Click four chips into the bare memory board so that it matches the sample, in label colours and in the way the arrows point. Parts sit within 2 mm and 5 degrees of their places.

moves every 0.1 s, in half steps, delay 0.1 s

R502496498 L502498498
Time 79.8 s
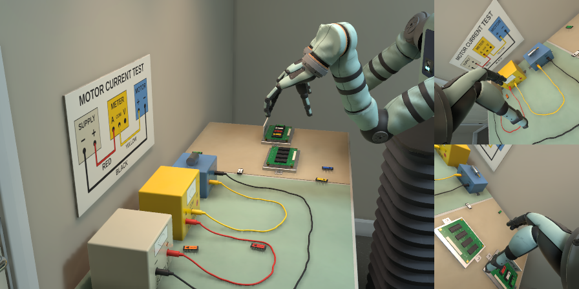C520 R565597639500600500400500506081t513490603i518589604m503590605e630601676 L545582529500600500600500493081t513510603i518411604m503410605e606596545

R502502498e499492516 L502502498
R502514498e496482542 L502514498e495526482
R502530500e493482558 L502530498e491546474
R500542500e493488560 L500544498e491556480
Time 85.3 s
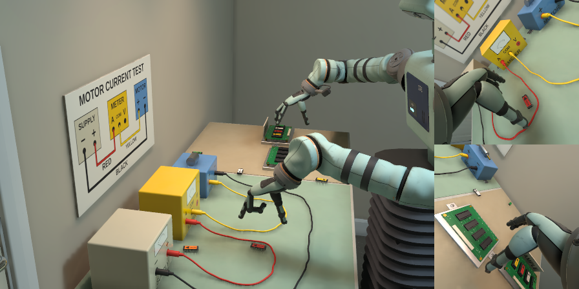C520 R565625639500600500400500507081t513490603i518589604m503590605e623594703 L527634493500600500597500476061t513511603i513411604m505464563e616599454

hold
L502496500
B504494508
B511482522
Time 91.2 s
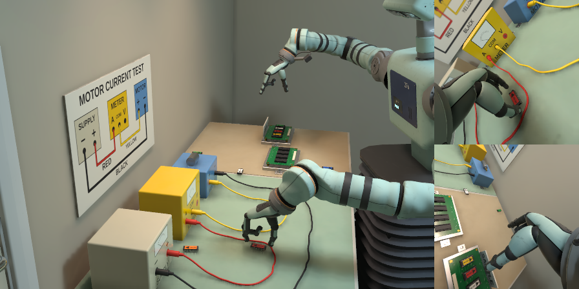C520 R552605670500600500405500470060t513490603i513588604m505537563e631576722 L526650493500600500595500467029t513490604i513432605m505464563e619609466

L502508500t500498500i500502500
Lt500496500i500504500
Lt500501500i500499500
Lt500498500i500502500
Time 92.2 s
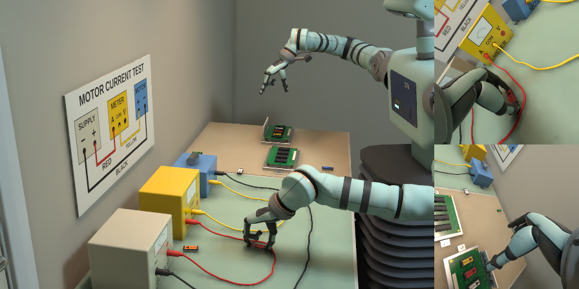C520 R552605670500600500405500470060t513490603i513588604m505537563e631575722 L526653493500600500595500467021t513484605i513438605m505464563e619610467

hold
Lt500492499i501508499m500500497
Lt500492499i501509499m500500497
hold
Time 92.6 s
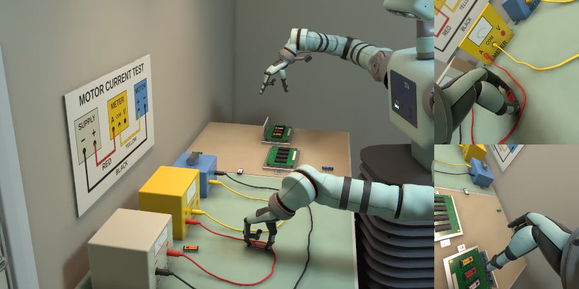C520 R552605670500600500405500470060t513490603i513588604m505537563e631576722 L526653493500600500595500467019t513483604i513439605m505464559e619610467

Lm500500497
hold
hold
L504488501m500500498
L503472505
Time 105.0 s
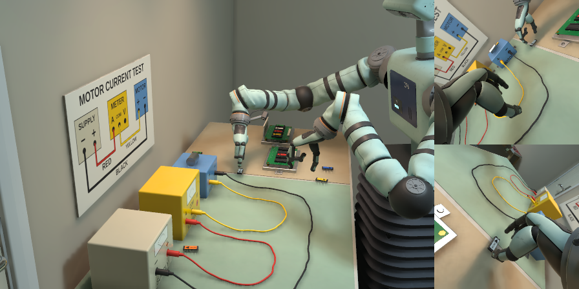C520 R520645602500600500482500402029t513511605i513568605m505537563e580612669 L558626547500600500597500474030t513490605i513432605m505463563e606613478

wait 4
R502502500
R502508498
R500516498
R500522498500502500500
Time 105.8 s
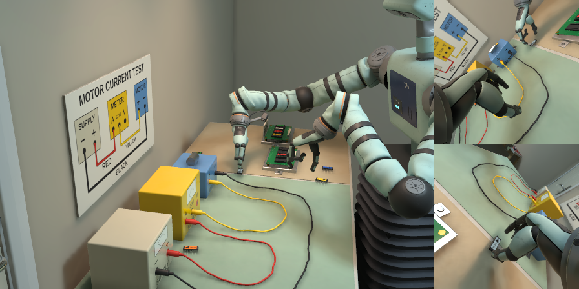C520 R520647602500600500482500402029t513511605i513568605m505537563e580612669 L558626547500600500597500474030t513490605i513431605m505463563e606613478

R500522498
R502518500t500502500i500498500
R502514500t500504500i500496500m500500499
R502508500t500502500i500499500
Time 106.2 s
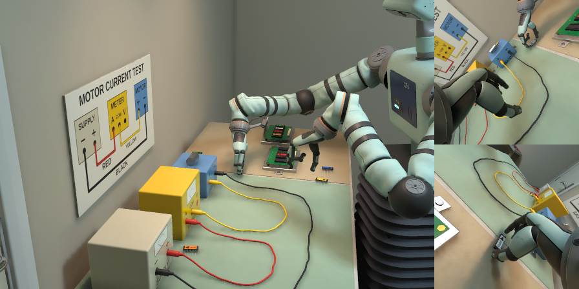C520 R520652602500600500481500402028t513511605i513567605m505537563e581615667 L558626547500600500597500474030t513490605i513431605m505463563e606613478

hold
Ri500501500
Rt500502500i500497500
R502498500t500505500i500495500
Ri500495500
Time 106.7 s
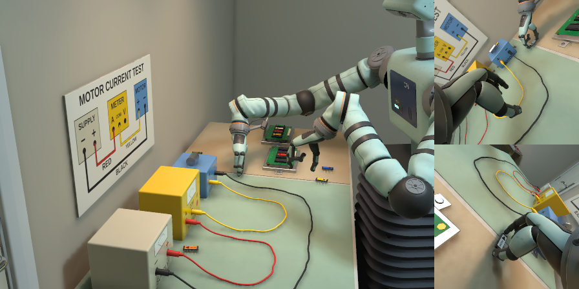C520 R520653602500600500481500402024t513514605i513565605m505537562e581615667 L558626547500600500597500474030t513490605i513431605m505463563e606613478

Rt500505500i500495500
Rt500501500i500499500
Rt500505499i501495499
Rt500508498i501492498m500500497 L502496500
hold
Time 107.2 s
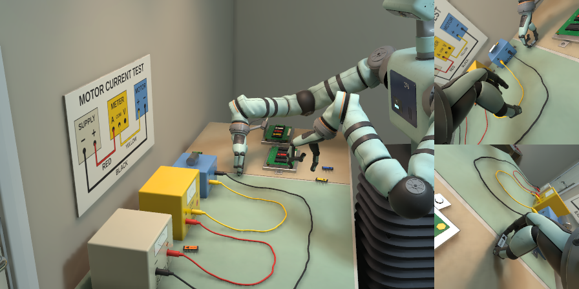C520 R520653602500600500481500402020t513516605i513562605m505537562e581615667 L558626547500600500597500474030t513490605i513431605m505463563e606613478

R504498501t500509499i500492499
Rm500500497
Rt501509499
Rm500500497
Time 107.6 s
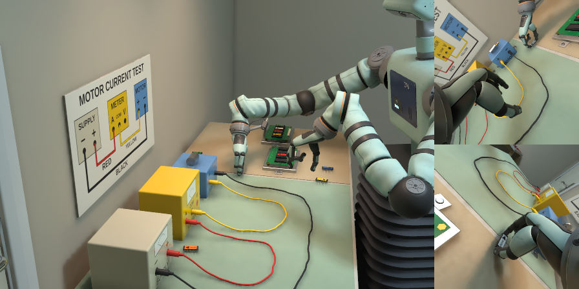C520 R520653602500600500481500402019t512517605i512561605m505537558e581615667 L558626547500600500597500474030t513490605i513431605m505463563e606613478

hold
R502496502m500500498
R502486502
R506472503500504500500m500500498
R518456513500514500500
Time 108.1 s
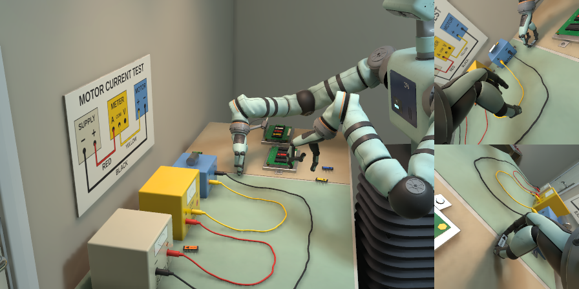C520 R520652602500600500481500402019t513517605i512561605m505537555e581615667 L558626547500600500597500474030t513490605i513431605m505463563e606613478

R533446525500524500500
R536454528500532500500m500501499
R533468525500536500500e524502542
R531482523498536498500
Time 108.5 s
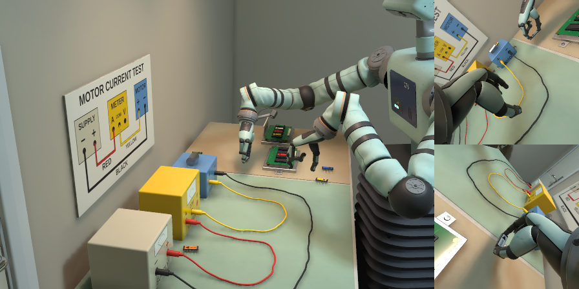C520 R525644605500600500468500405019t513517605i512561605m505537554e584613677 L558626547500600500597500474030t513490605i513431605m505463563e606613478

R529488521498536498500
R527490520500536500500
R527492520500536500500
R527494520500536500500
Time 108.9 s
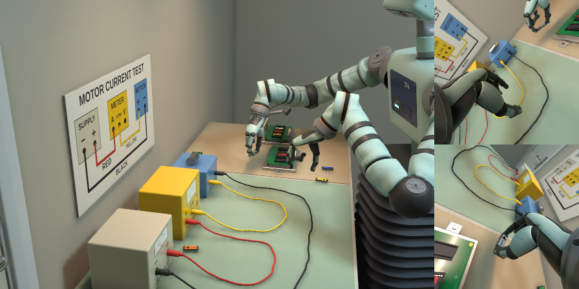C520 R532640611500600500440500420020t513517605i512561605m505538553e589614685 L558626547500600500597500474030t513490605i513431605m505463563e606613478

R525496520500536500500
R526498518500536498500
R526496518500536498500
R526496518500536500500
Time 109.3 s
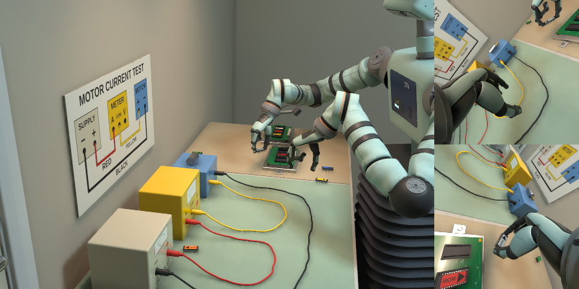C520 R537639615500600500420500440020t513517605i512561605m505538553e594614690 L559626547500600500597500474030t513490605i513431605m505463563e606613478

R526498518502536500500e512510504
R526498518502536500500
R526498518500536500500
R526498518500538500500
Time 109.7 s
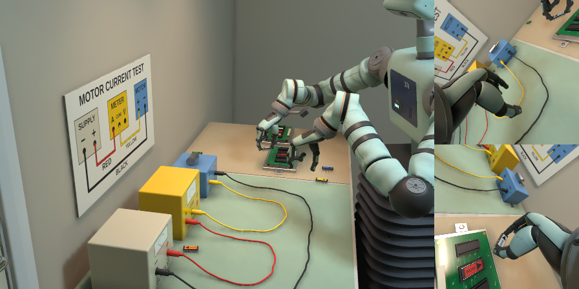C520 R542639619500600500408500461020t513517605i512561605m505538553e596616692 L558626547500600500597500474030t513490605i513431605m505463563e606613478

R528500518500538500500
R527500520500536498500
R529502523500536498500
R533506523500536500500
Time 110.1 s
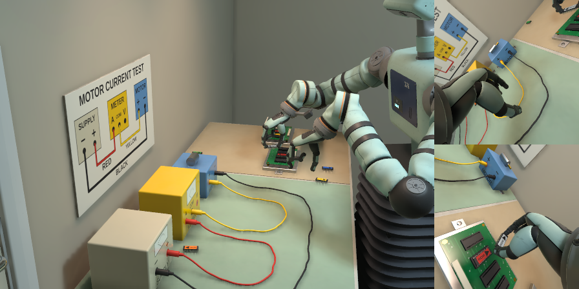C520 R548640624500600500400500493020t513517605i512561605m505538553e598617693 L558626547500600500597500474030t513490605i513431605m505463563e606613478

R537510526502534500500
R533512523502526498500
R527514520500518498500
R520510513500512500500
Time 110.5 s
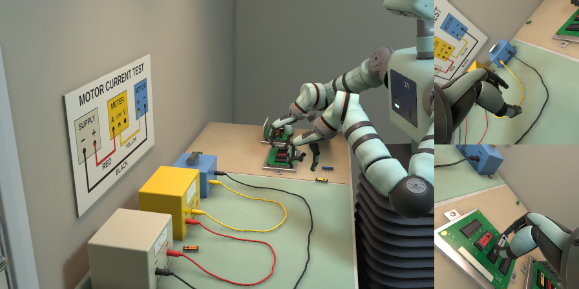C520 R554642629500600500401500515020t513517605i512561605m505538553e601619694 L559626547500600500597500474030t513490605i513431605m505463563e606613478

R511502506
R504500503
hold
hold
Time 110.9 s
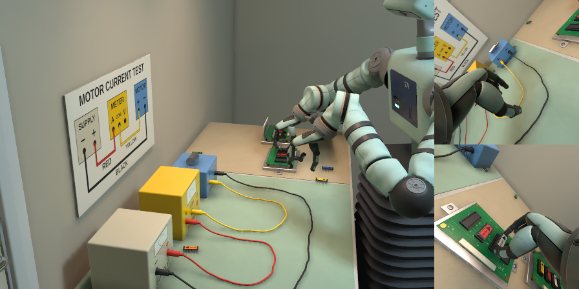C520 R558644631500600500403500522020t513517605i512561605m505538553e603620695 L558626547500600500597500474030t513490605i513432605m505463563e606613478

hold
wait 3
R504502499
R506506499500498500500t500508498i502491498
R504506501
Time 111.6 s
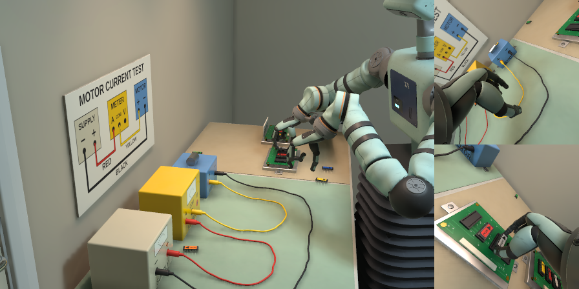C520 R558645631500600500402500522020t513517605i512561605m505538553e603620695 L558626547500600500597500474030t513490605i513431605m505463563e606613478

R502504502
R502502498
R503500494
hold
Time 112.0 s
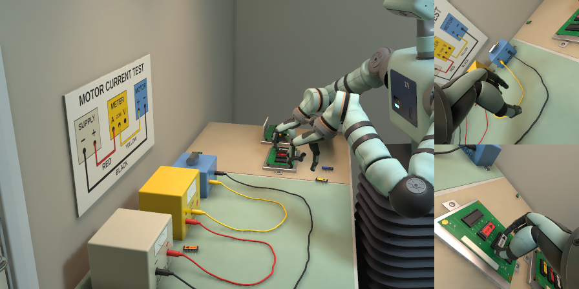C520 R558646631500600500402500521020t512517604i513561605m505538553e604621695 L558626547500600500597500474030t513490605i513431605m505463563e606613478

R500500498
R502500500
R504500501
hold
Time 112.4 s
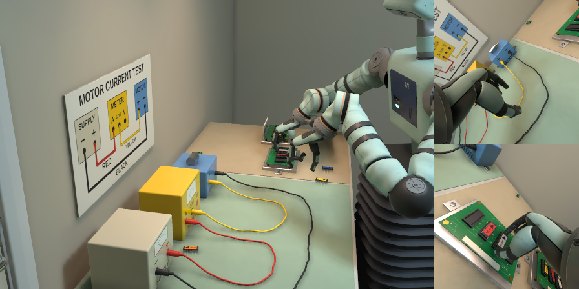C520 R558647631500600500402500521020t512517604i513561605m505538553e604621695 L558626547500600500597500474030t513490605i513431605m505463563e606613478

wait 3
R502498500
hold
hold
Rt501504500i500496500
Rt500501500i500500501
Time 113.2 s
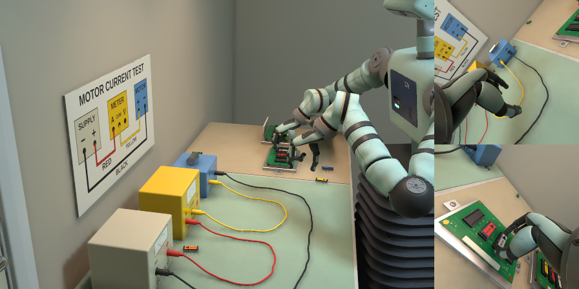C520 R558647631500600500402500521020t512517604i513561605m505538553e604621695 L558626547500600500597500474030t513490605i513431605m505463563e606613478

Rt500499500i500501500
Rt500498500i500501500
Rt500497500i500502500
Ri500502500
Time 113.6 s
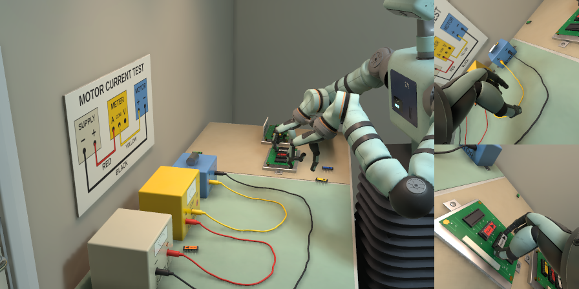C520 R558647631500600500402500521023t512515604i513563605m505538553e604621695 L559626547500600500597500474030t513490605i513431605m505463563e606613478

R502498500
hold
R502492502
R502484502
R502480500m500499503
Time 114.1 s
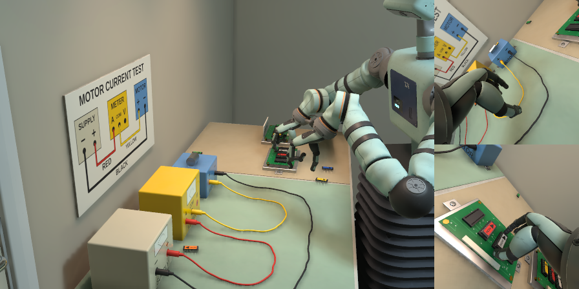C520 R558647631500600500402500521025t512514604i513565606m505538553e604621695 L558626547500600500597500474030t513490605i513431605m505463563e606613478

R500482500m500500505
R500486500t501506500i500494500m500499509
R502490500t501512500i500489500
Rt501504500i500496500m500500504
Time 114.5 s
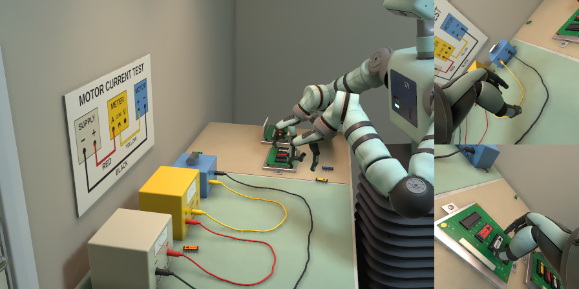C520 R558643631500600500402500521023t512514604i513564606m505537558e603620695 L558626547500600500597500474030t513490605i513431605m505463563e606613478

R502498500i500498500
Rt500503500i500496500
R502500500
R502502500
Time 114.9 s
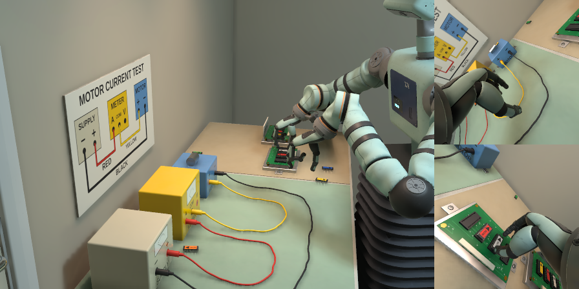C520 R558643631500600500402500521015t513520604i513557606m505537562e603620695 L558626547500600500597500474030t513490605i513431605m505463563e606613478

R502502500i500496499
R502502500t499502500i499500500
R502504500
R502506500i500501500
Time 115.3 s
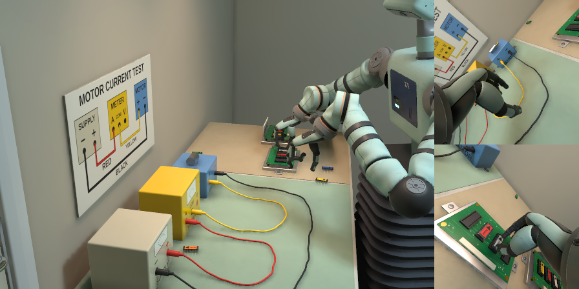C520 R558644631500600500402500521008t513524605i513552605m505537562e604620695 L558626547500600500597500474030t513490605i513431605m505463563e606613478

R502508500
R502510500i500501500
R502514500
R502514500
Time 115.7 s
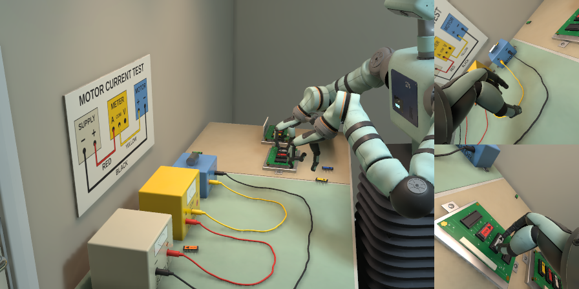C520 R558645631499600500402499522008t513525604i513553605m505537562e604620695 L559626547500600500597500474030t513490605i513431605m505463563e606613478

hold
hold
R500502500t500497500i500504500
R494490501502498498500t500490500i500511500
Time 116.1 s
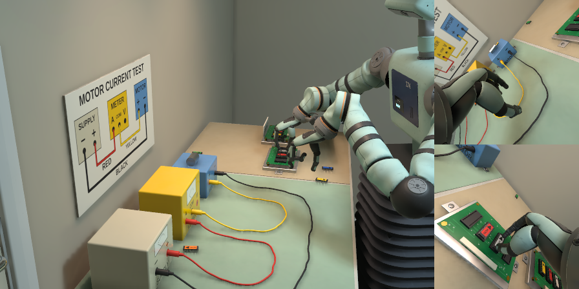C520 R558645631499600500402499522008t513525604i513554605m505537562e604620695 L559626547500600500597500474030t513490605i513431605m505463563e606613478

R469476503500496500500t500482500i500519500
R444466508500496500500t500487500i500513500
R424472511500496500500t500493500i500505500
R409484512500494502500t500499500i500499500
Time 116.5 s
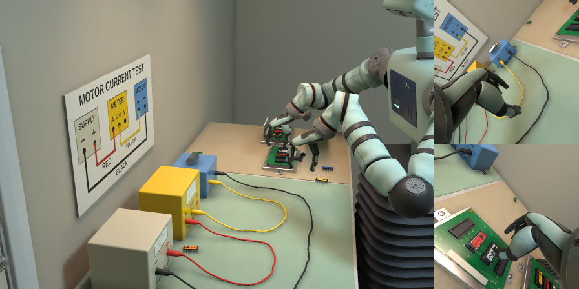C520 R552642632500600500402500520026t513513605i513567605m505537562e600617695 L558626547500600500597500474030t513490605i513431605m505463563e606613478

R403492513
R403496515500498502500
R401496513500496502500
R401496513
